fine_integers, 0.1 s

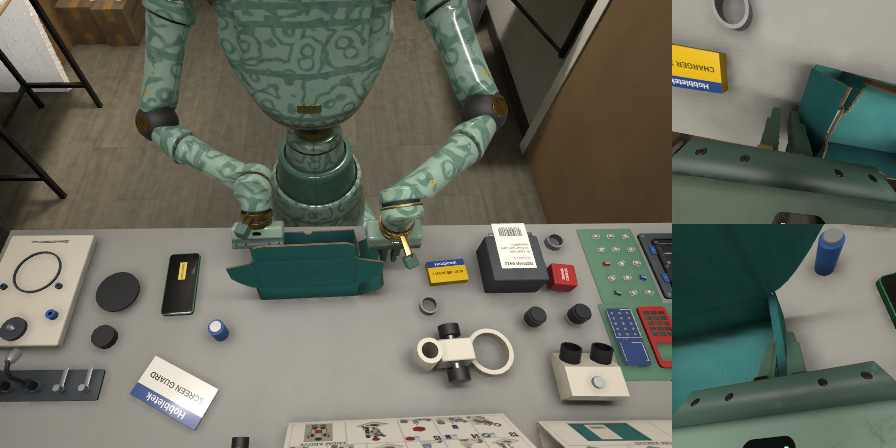R 516 -116 809, 66 0 -75, 2 -100 1, 8. L 491 172 837, 0 -1 -100, 1 -100 1, 12. Base. Camera 923 43 1683, -52 1 -85, 3 100 0
51620,-11574,80939,29373,406,10992,829,49111,17238,83674,31335,213,55,1193,0,0,0

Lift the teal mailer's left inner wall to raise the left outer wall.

51620,-11399,80830,29148,458,11085,467,49106,16906,83910,31275,201,108,1236,0,7,-1
